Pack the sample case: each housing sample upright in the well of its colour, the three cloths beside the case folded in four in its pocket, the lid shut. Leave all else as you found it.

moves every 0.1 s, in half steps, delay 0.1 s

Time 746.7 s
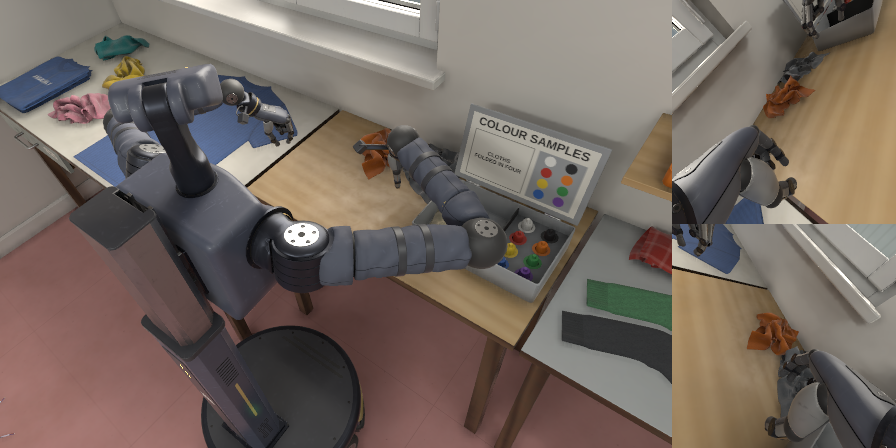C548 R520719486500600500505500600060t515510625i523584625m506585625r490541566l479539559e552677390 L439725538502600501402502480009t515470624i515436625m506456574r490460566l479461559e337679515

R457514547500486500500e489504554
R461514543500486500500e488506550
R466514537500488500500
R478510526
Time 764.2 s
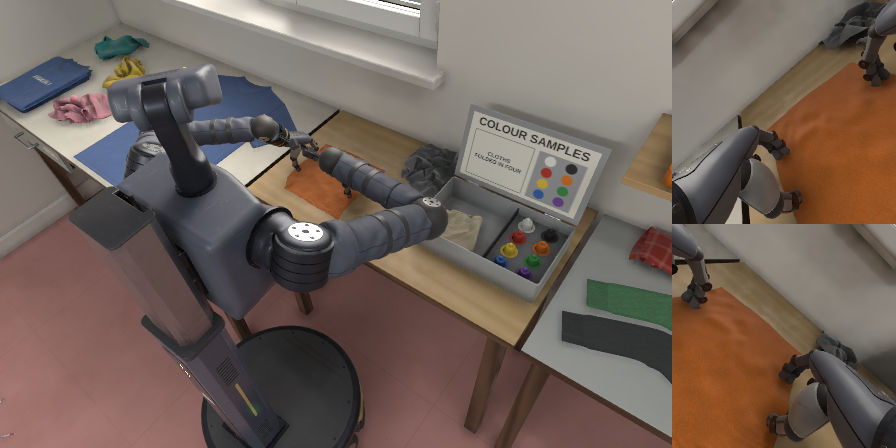C548 R493747503499600502559499580051t515514624i523580625m506580625r490540566l479539559e533697422 L454746537503600499430501429051t515487624i524420626m506420625r490460566l479461559e354696518

hold
Rt501508500i500496500m500496500r500500499 Lt500491500i500504500m500504500l500500499
Rt501517498i500492499m500492498r500500497l500501498 Lt501483498i499508499m500507499r500500497l500500497
Rt502523496i500489499m500489498l501500497 Lt501477496i499512498m500511498
Ri500490499m500490498r500500497l501501497 L500506500i499510498m500510498r500500497l501499497
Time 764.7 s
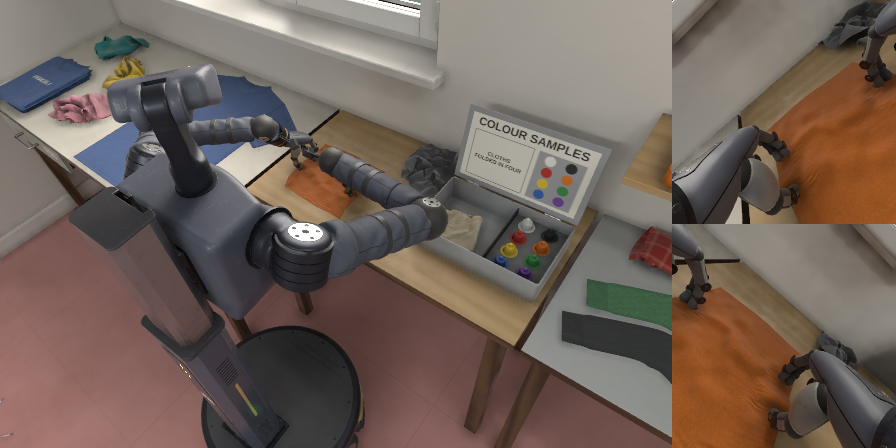C548 R493747503499600501559499580035t516524623i523574625m506574624r490540565l479539558e533697422 L454747536502600499430501429036t515476623i523426625m506425624r490460564l479461558e354696518

Rt500507499m500494500r500500497l501501498 Lt500493499i500506499m500506499r500500497l501499498
Rt499499501r500500497l501500498 Lt500502502i501502501m500502501l501499498
Rt499496502i500499500l500500498 Lt500505502r500500498
Rt499494502i500501501m500502501r499500500l501500500 Lt500506502i500498501m500499501r499500500
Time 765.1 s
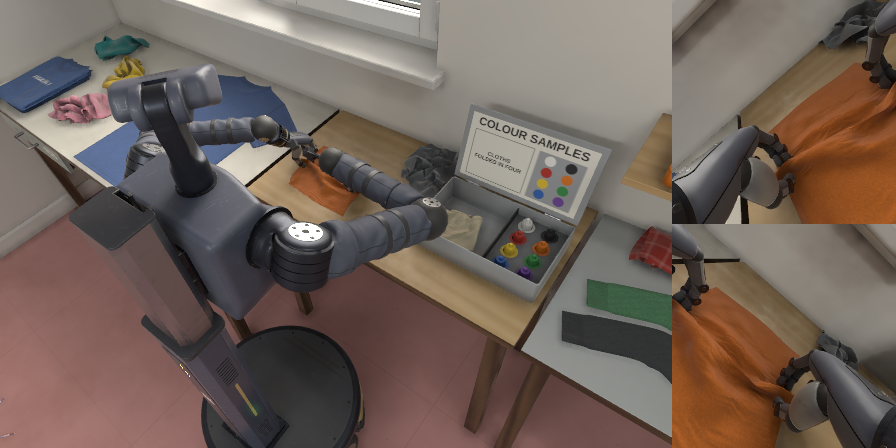C548 R493747503499600502559499580017t516535622i523567624m506567624r490540561l479540555e533697422 L454747537503600499430501429018t516466622i523434624m506433623r490460561l479460555e354696518

Rt499490502i500505501m500505501r500500502l500500502 Lt499510502i500495501m500496502r500500502l500501502
Rt499487502i500507501m500507502r500500504 Lt499512502i500493501m500494502
Rt500488501m500507501r500500504 Lt499512501i501493500m500493501r500500502
Rt500489501i501505500m500505501r500500502l500500502 Lt500511501i501496500m501494501r500500502l500500502
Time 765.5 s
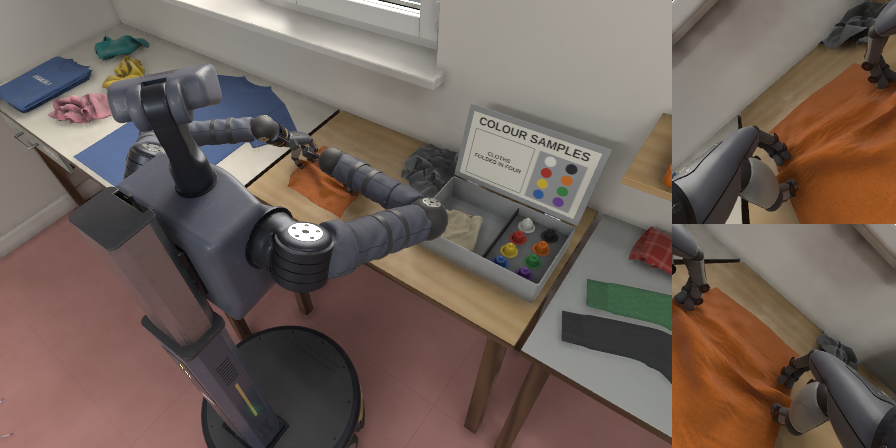C548 R493747503499600502559499580031t515525624i523572625m506571625r490540564l479540556e533697422 L454747536503600499430501429030t515474624i523428625m506430625r490460562l479460556e354696518

Rt500492501i500502500m500504501r500500502 Lt500509501m501495501r500500502
Rt500494501m500503501l500500502 Lt500507501m501496501r500500502l500500502
Rt500499500i500497500m500500501 Lt500501500m500498500r500500502l500501502
Rt500508499m500497500r500500499 Lt501493500i499502500m500503500r500500501
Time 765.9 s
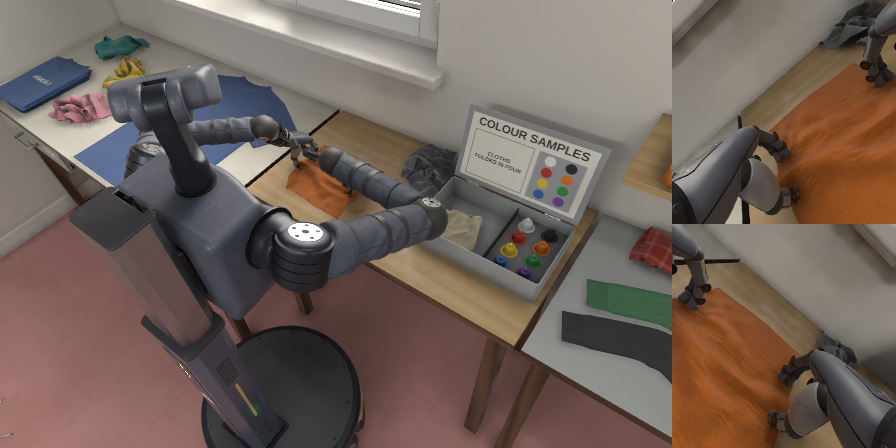C548 R493747503499600502559499580042t515518625i523574625m506574625r490540566l479540559e533697422 L454746537502600499430501429041t515481624i524426625m507425625r490460565l479461559e354696518

Rt501517497i500494499m500493498r500500497l500500498 Lt501486498i499506500m499507499r500499498l500500498
Rt502524495i499492498m500490497 Lt502478495i499509498m499510497r500500497l501500497
Rt502519495i499492498m500491497r500500497l501500497 L500506500t502479494i499510498m499510497l501499497
Rt501510497m500494499r500500497l501501498 Lt501489497m500506499r500500497l501499497
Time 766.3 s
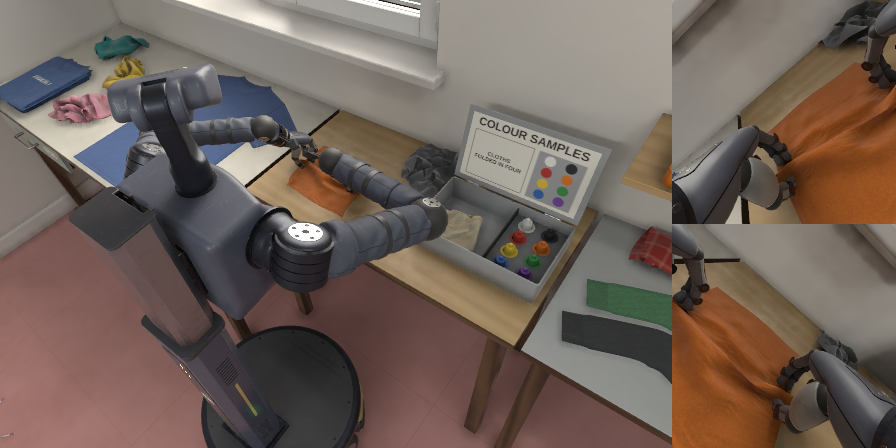C548 R493747503499600501559500580016t516536621i523567624m506566623r490540563l479540557e533697422 L454747537502600499430501429018t516465622i523433624m506433623r490460563l479461557e354696518

Rt499499501i500498501m500498501r500500497l501501498 Lt500500501i500502500m500502501r500500497
Rt499495502i500500501m500500501l500500498 Lt499506503i500499501m500499502
Rt499493503i500501501m500502501r499500500l501500500 Lt499508503i501497501m500497501r499500500l501500500
Rt499489503i501503501m500504502r500500502l500500502 Lt499510503i501496502m500496502r500500503l500500502
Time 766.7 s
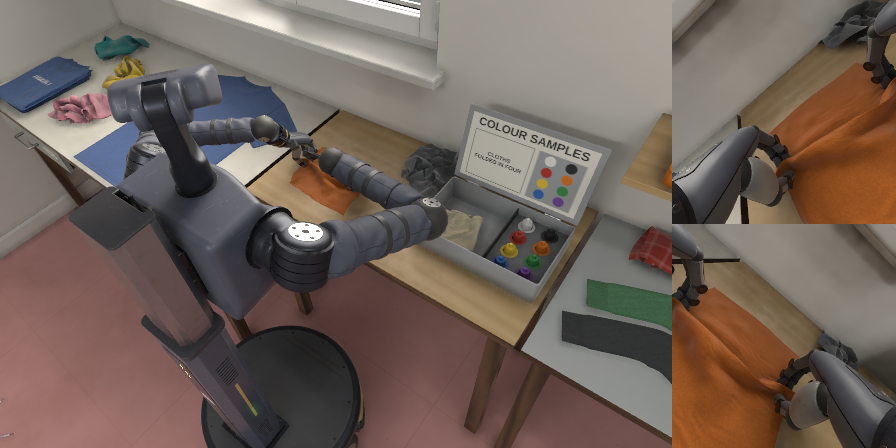C548 R493747503499600501559499580010t516538621i523564624m506563623r490540561l479540554e533697422 L454747536502600499430501429011t516462622i523436624m506437623r490460560l479460554e354696518

Rt499488503i501504501m500505502l500500502 Lt499511503i501495502m501495502r500500504
Rt499490502i501505501m500505502r500500502 Lt499511502m501495502r500500504
Rt500492501m500505501r500500502l500500502 Lt500510501i500497500l500500502
Rt500493501m500504501r500500502 Lt500509501i500498500m500497501r500500502
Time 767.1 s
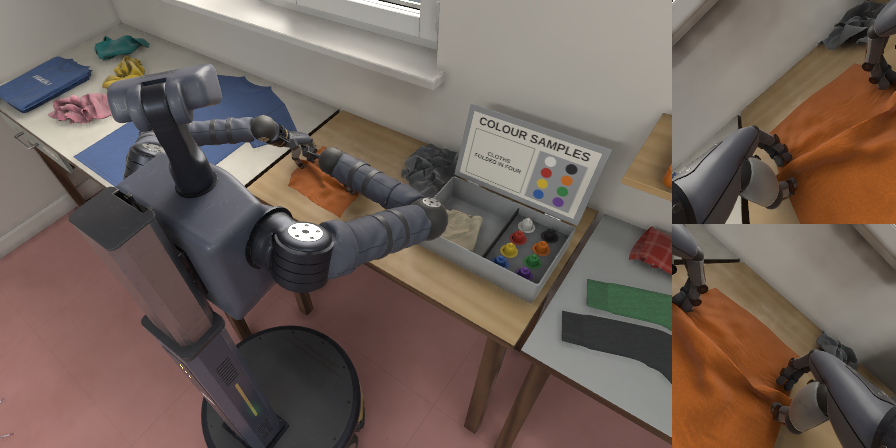C548 R493747503499600502559499580025t515528624i524568625m506567625r490540563l479540556e533697422 L454747536503600499430501429024t515472624i524432626m507432625r490460564l479460556e354696518

Rr500500502 Li500498500m500497501l500500502
Rt500498500r500500502l500499502 Lt500502501i500501500m500499501l500501502
Rt500508498i499497499m500497499r500500501l500499501 Lt501493499i500504499m500503499r500500499l500501501
Rt501516497i499493499m500493498r500501498l500500498 Lt501486497i499507498m500506498r500500497l500500498
Rt502522494i499490498m500490497r500500497 Lt502481495i499508498m499508497l501500497
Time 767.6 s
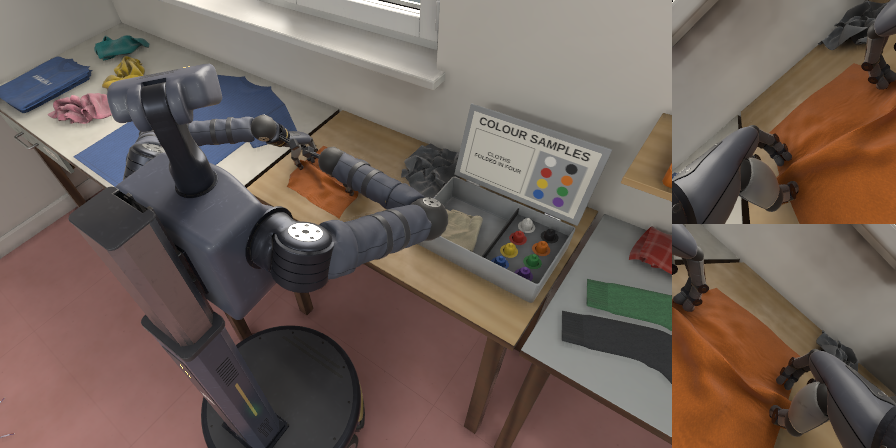C548 R493747503499600502559499580029t515525624i524569625m506569625r490540566l479539559e533697422 L454746536502600499430501429028t515475624i524432625m507432625r490460566l479461559e354696518

Rr500500497l501501497 Lt502484495i499507498m499507497r500500497
Rt501510497i500494499m500494499r500500497l501501498 Lt501489497i500506499m500506499r500500497l501499498
Rt500501501i500498500m500498500r500500497l501501498 Lt500496499m500503500l501499498
Rt500502500i500497500m500497500r500500497l500500498 Lt500495499i500504500m500504500r500500497l500500498
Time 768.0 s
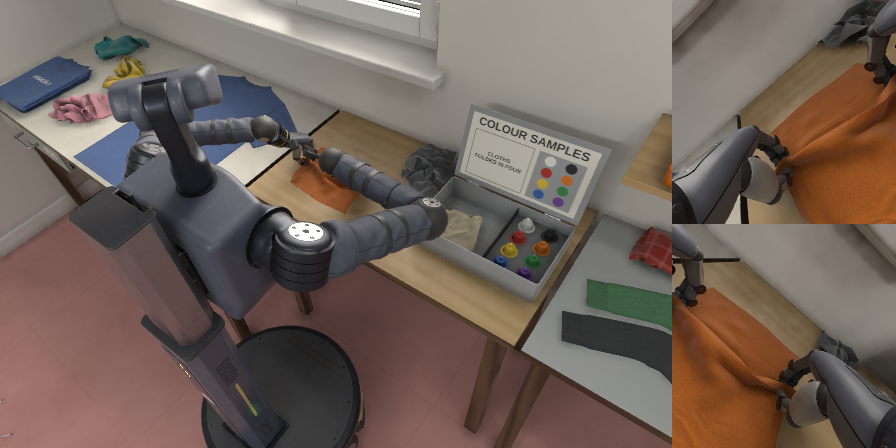C548 R493747503499600501559500580000t517544620i523560624m506559623r490540562l479541555e533697422 L454747536502600499430501429000t517456620i523441623m506441622r490460562l479460556e354696518

Rt499501501r500500497l500500498 Lt500497499r500500497l500500498
Rt500507498i499494499m500495499l500500498 Lt500493498i499506499m500505499l500500498
Rt500509497i499493498m499494498r500501498l500501498 Lt500492497i499506498m500506498r500499498l500499498
Rt501510496i499492498m499493498l500501498 Lt500491497i499507498m500506498r499499498l500499498
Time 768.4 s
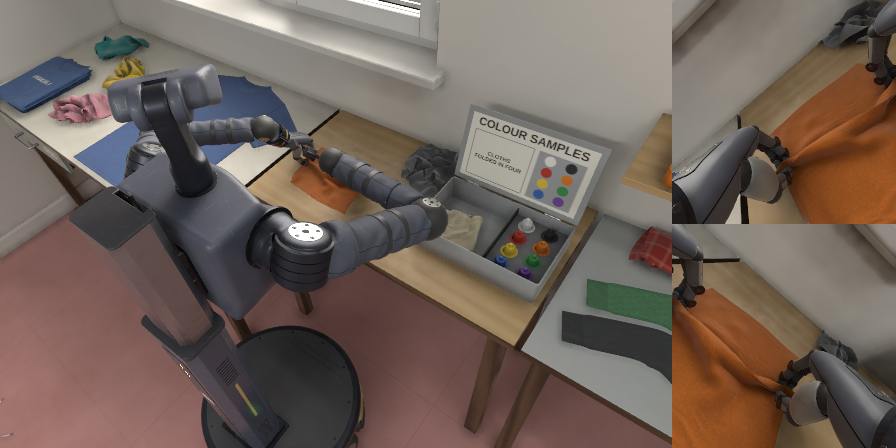C548 R493747503499600502559499580000t517544621i523559624m506558623r490540559l479541553e533697422 L454747536502600499430501429000t517457621i523442624m506442623r491460559l479460553e354696518

Rr499501498 Lt500490497m500506498
Rt501511496r499501499 Lr499499499l500499499
Ri499491497m500493497 Lt500489496i499508498m499507498
Rt501512495r500502499 Li499509497r500498499
R500500500m500492497 L500502500t500489495
R500498500 L500498500t500488495i499509497m500508497
R500490500 L500492500
R500482500t501513495i498490497 L500482500
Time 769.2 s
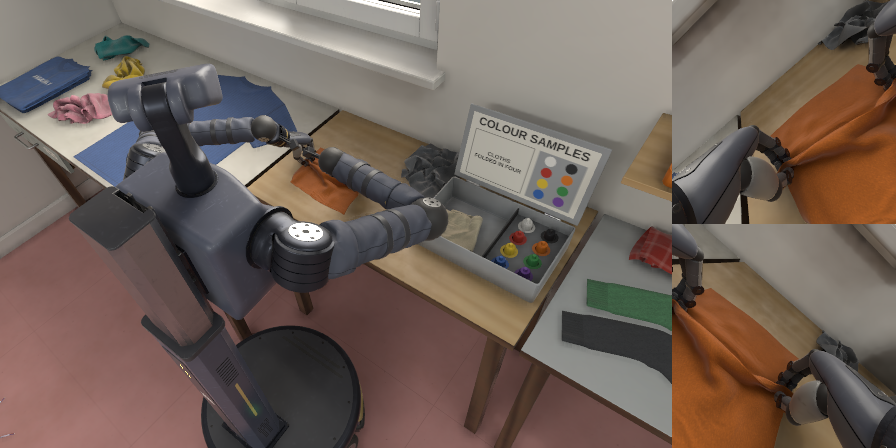C548 R493747503499600501559500580000t517543621i524559625m506557624r490543556l478542551e533697422 L454747536502600499430501429000t517457621i523442625m506444624r490457556l478458551e354696518

R499474499 L499474499t500487495i498510497
R499472499 L499470499
R499468499m499492496 L499468499
R497468497t501514494e504480507 L497468497t500486494m499507496
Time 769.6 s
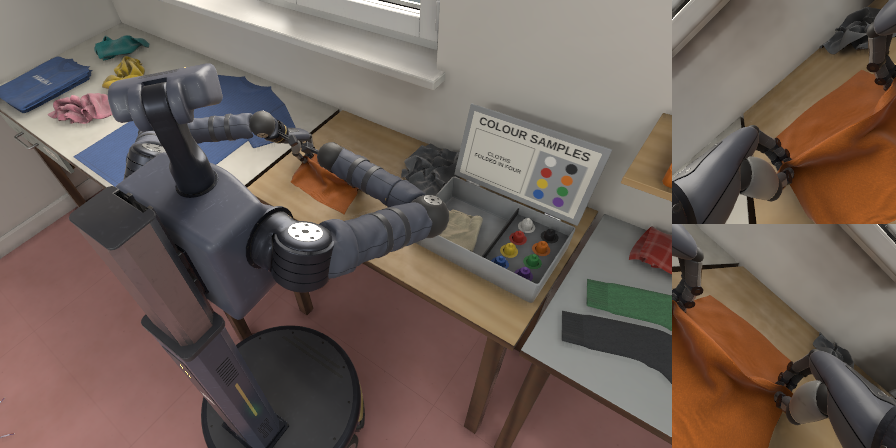C548 R492742502499600501559500580000t517543622i523559625m506556624r490543556l478542551e534695422 L453742536502600499430501429000t517457622i523442625m506445624r490457556l478458551e354694518

R496468496 L497466497m499507497
R497468494m500492496 L496466496
R496466493 L496468493
R494468492 L494470492i499510496
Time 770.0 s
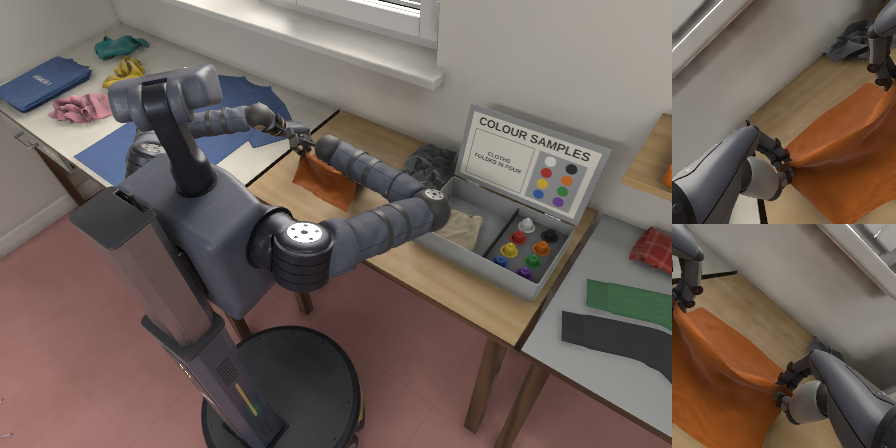C548 R492734502499600501559499580000t516543622i523559625m506556624r490543556l478542551e535691423 L453734535502600499430501429000t517457622i523442625m505445624r490457556l478458551e353691519

R491470492 L494470492
R491472492 L491470492m500507496e494482503
R491472492 L490472490e494480503
R489474489 L490474487
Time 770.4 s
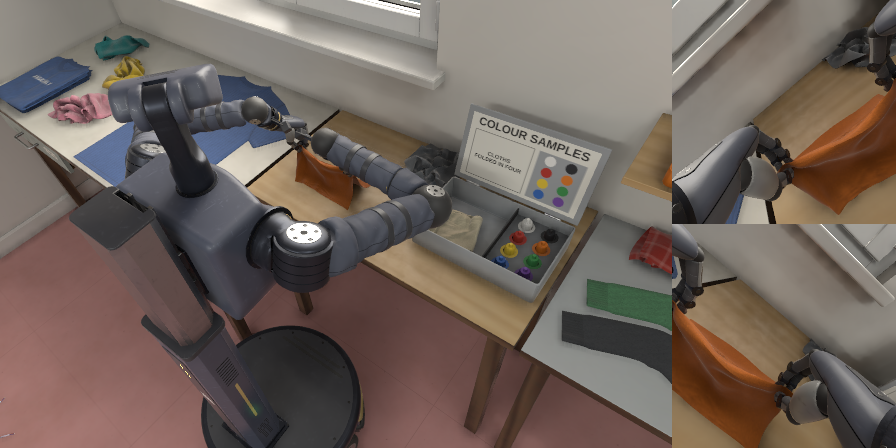C548 R490729500499600501559499580000t516543622i523559625m506556624r490543556l478542551e535689424 L451729534502600499430501429000t517457622i523443625m505445624r490457556l478458551e352689520

R487474485 L487476485
R486474483 L486474483
R484476482 L484476482
R481480479 L484480479
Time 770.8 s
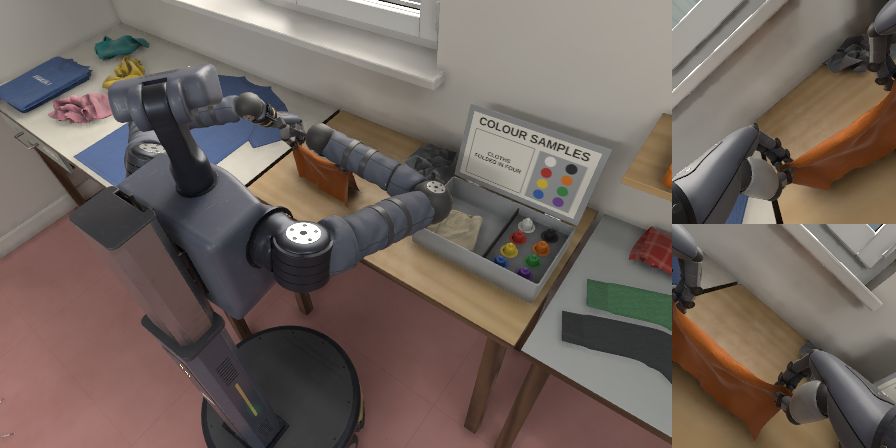C548 R488723497499600502560499580000t516543622i523559625m506556624r490543556l478542551e535687425 L449723531502600499430501429000t517457622i523443625m506445624r490457556l478458551e350686520

R483486478 L483484478
R481492479 L481490479
R481496479e497494506 L480496478
R479496476 L480498478
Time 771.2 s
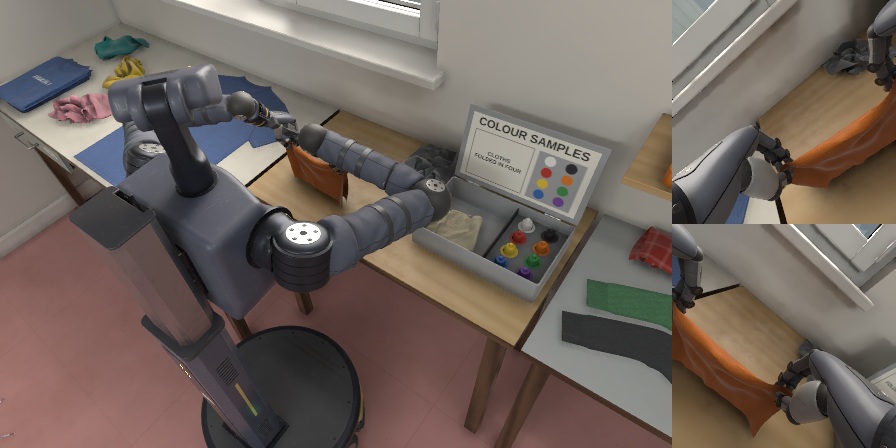C548 R484720493499600502559499580000t516543622i523559625m506556624r490543556l478542551e535686425 L445720526502600499430501429000t517457622i523443625m506445624r490457556l478458551e347684519

R480498478 L481498476
R481498479e497492506 L483498478
R487500482e500482506 L486498483
R491498489e501480504 L491500489
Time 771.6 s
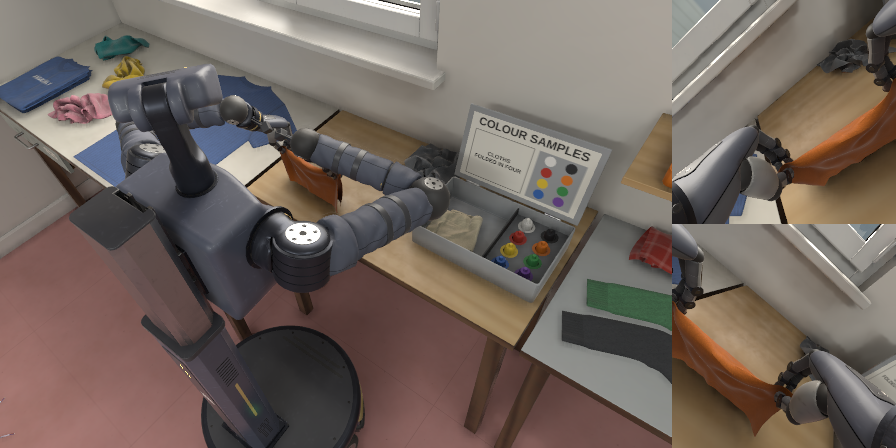C548 R479719487499600502559499580000t516543622i523559625m506556624r490543556l478542551e534684427 L441719521502600499430501429000t517457622i523443625m506445624r490457556l478458551e342682517

R494500494e503484503 L494500494
Re500492503
hold
hold
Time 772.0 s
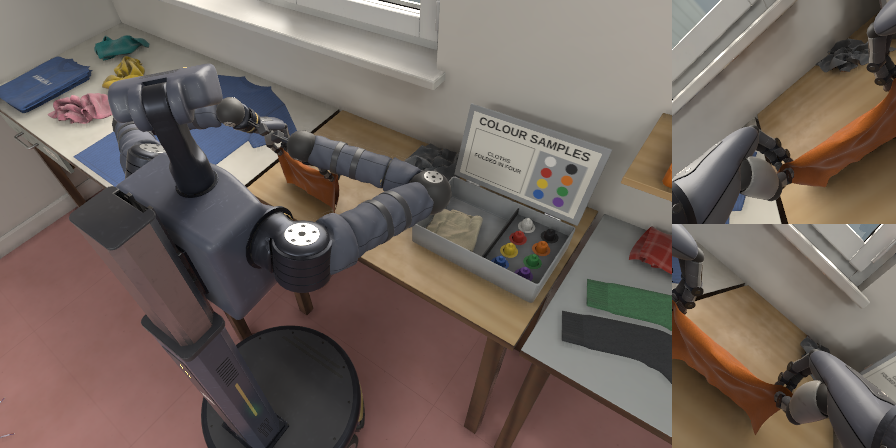C548 R478719486499600502559499580000t516543622i523559625m506556624r490543556l478542551e535682427 L439719520502600499430501429000t517457622i523443625m506445624r490457556l478458551e341682516

hold
hold
hold
hold
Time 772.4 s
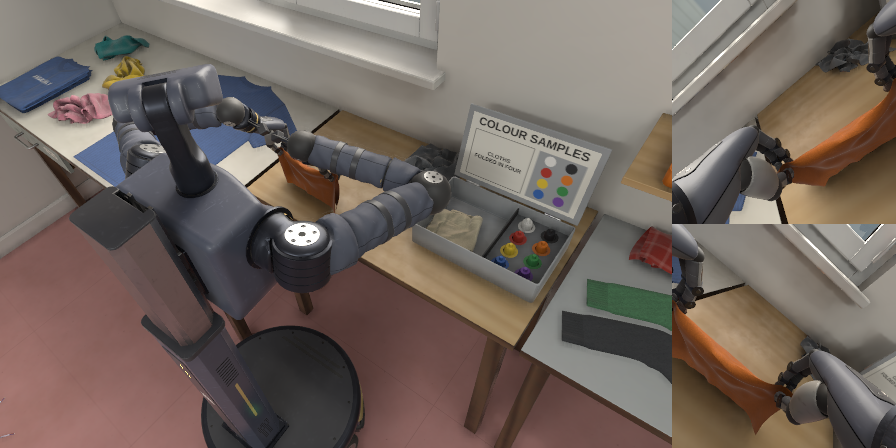C548 R478719486499600501559500580000t516543622i523559625m506556624r490543556l478542551e535682427 L440719520502600499430501429000t517457622i523443625m506445624r490457556l478458551e342682517

hold
hold
hold
hold
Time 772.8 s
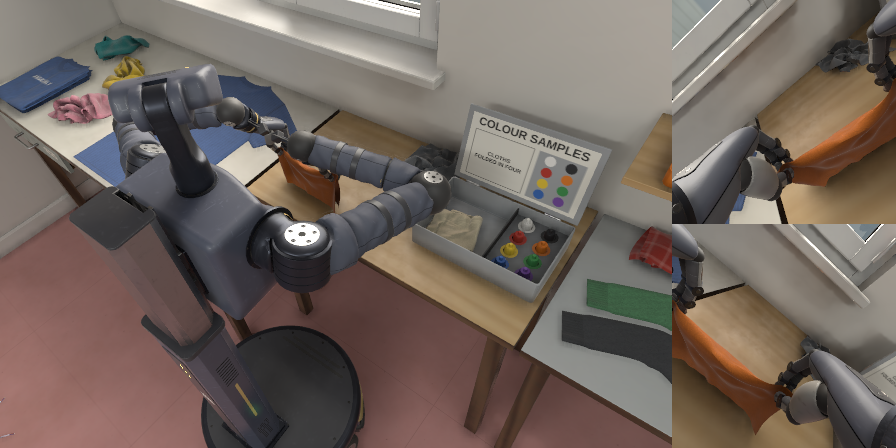C548 R478719486499600501559500580000t516543622i523559625m506556624r490543556l478542551e535682427 L440719520502600499430501429000t517457622i523443625m506445624r490457556l478458551e342682517

hold
hold
hold
hold
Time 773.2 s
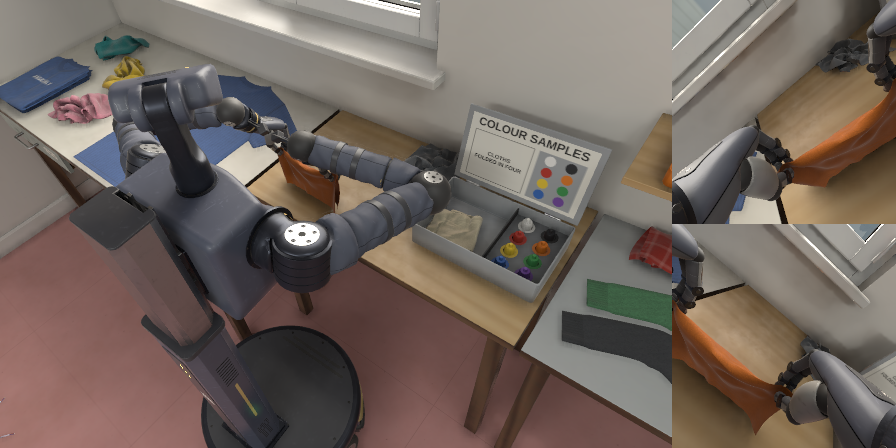C548 R478719486499600501559500580000t516543622i523559625m506556624r490543556l478542551e535682427 L440719520502600499430501429000t517457622i523443625m506445624r490457556l478458551e342682517

hold
R503500503501500499500 L503498503
R506498506503500497500 L506498506504500499500
R511494511504500496500 L511496511506500497500
R517492517507500496500 L516494518506500494500
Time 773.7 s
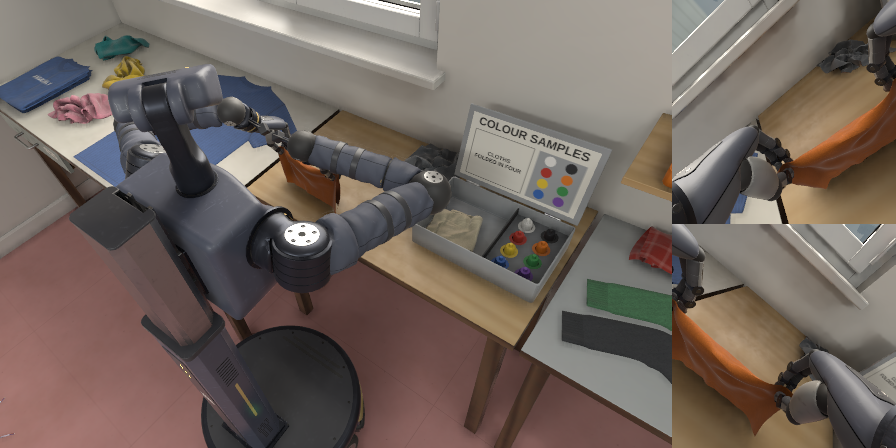C548 R479719487500600503559498580000t516543622i523559625m506556624r490543556l478542551e535682427 L440719521503600501430503429000t517457622i523443625m506445624r490457556l478458551e342683517

R521492524510500493500 L520490525508498491500
R523492528511500491500 L521490527510498490500
R523492528511500491500 L524492527510500490500
R524494527511500491500 L524494527510500490500
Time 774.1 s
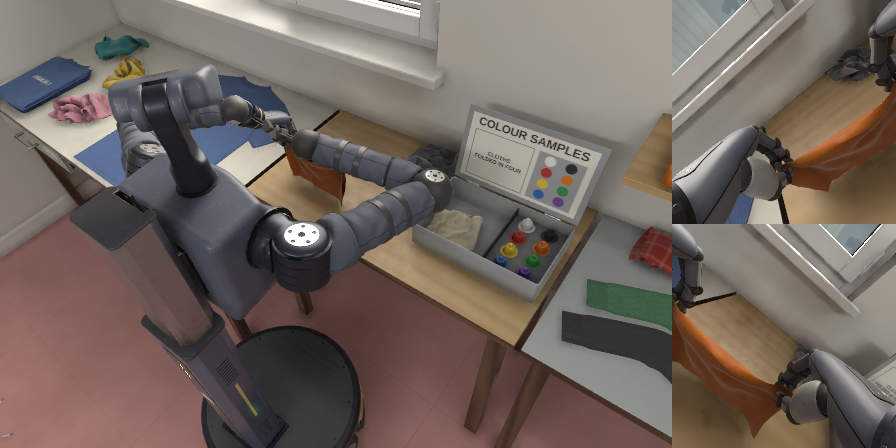C548 R484717493505599509559489580000t516543622i523559625m506556624r490543556l478542551e536681426 L445717526509599507431511429000t517457622i523443625m506445624r490457556l478458551e344684517

R524496527511500491500 L523498528511500489500
R524498527514500491500 L523498528511500489500
R524498527515500490500e504490496 L523500528513500487500
R524500527514502489500 L524498527513500487500
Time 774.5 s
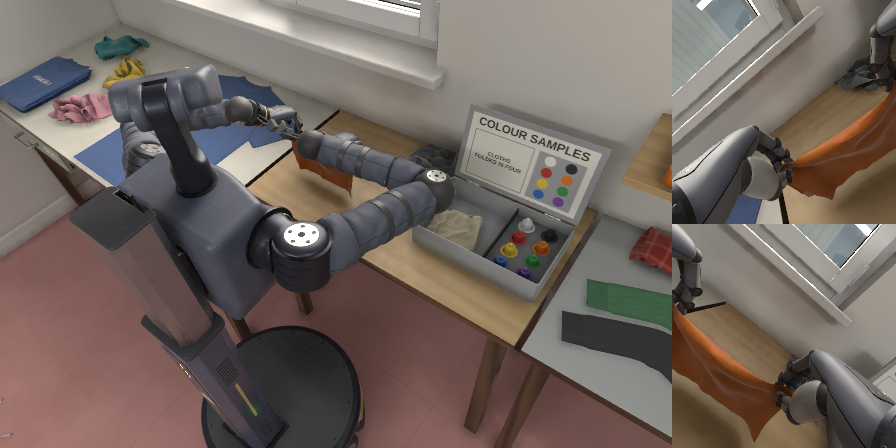C548 R490717500513597520558476578000t516543622i523559625m506556624r490543556l478542551e537680425 L451716533518597516432524430000t517457622i523443625m506445624r490457556l478458551e345686518

R523498528514500489500 L523500528513500487500
R523500528515500490500 L523500528513498487500
R526500528515500490500 L523500528514498489500
R524502527515500490500 L524500527514500489500e510510501
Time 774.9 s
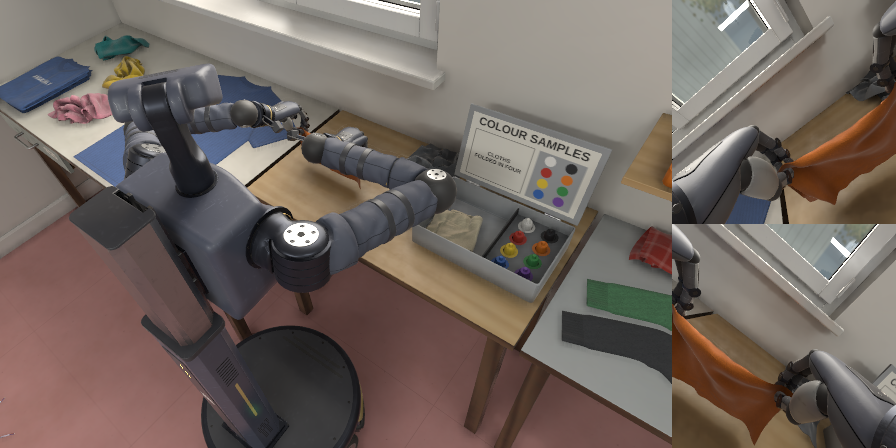C548 R495716505520594529556465575000t516544622i523559625m506556624r490543556l478542551e537679425 L456716539525594523435534432000t517457622i523443625m506445624r490457556l478458551e346688517

R524500527515500490500 L524500527514500486500
R524500527514500489500 L523500528514500486500
R524502527514500489500 L523504528514500486500
R521504527517500489500e499502501 L524504527514500486500
